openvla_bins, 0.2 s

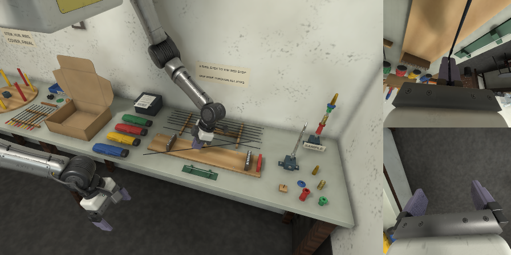R -235 258 691, 41 77 48, -32 62 -72, 94. L 22 75 942, -34 75 57, 16 64 -75, 2. Base. Camera 742, -1 -76 -65

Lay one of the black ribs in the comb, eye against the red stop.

128 128 128 128 128 128 255 129 127 129 128 173 171 0 128 128 128
